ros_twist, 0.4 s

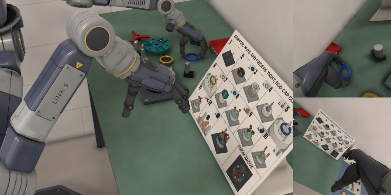R 375 -380 327, 0 0 -100, 100 0 0, 96, tips 15 -12 123, 21 106 124, 4 106 125, -13 107 122, -28 104 102. L 715 216 15, 2 -1 -100, -93 36 -2, 48, tips 15 -11 125, 24 -74 126, 6 -75 126, -10 -41 62, -22 -40 56. Base. Camera 199 -973 865, 20 74 -64, 96 -28 -2

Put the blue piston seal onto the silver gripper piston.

right_twist: {linear: {x: 0.001, y: 0.000, z: 0.000}, angular: {x: 0.00, y: 0.00, z: 0.00}}
right_gripper: {position: 0.096}
right_thumb: {thumb_x: 0.000, thumb_y: 0.000, thumb_z: 0.000}
right_index: {index_x: 0.000, index_y: 0.000, index_z: 0.000}
right_middle: {middle_x: 0.000, middle_y: 0.000, middle_z: 0.000}
right_ring: {ring_x: 0.000, ring_y: 0.000, ring_z: 0.000}
right_little: {little_x: 0.000, little_y: 0.000, little_z: 0.000}
left_twist: {linear: {x: -0.059, y: 0.005, z: 0.073}, angular: {x: 0.01, y: 0.01, z: -0.09}}
left_gripper: {position: 0.033}
left_thumb: {thumb_x: 0.000, thumb_y: 0.000, thumb_z: 0.000}
left_index: {index_x: 0.000, index_y: 0.000, index_z: 0.000}
left_middle: {middle_x: 0.000, middle_y: 0.000, middle_z: 0.000}
left_ring: {ring_x: 0.000, ring_y: 0.000, ring_z: 0.000}
left_little: {little_x: 0.000, little_y: 0.000, little_z: 0.000}
cmd_vel: {linear: {x: 0.000, y: 0.000}, angular: {z: 0.000}}
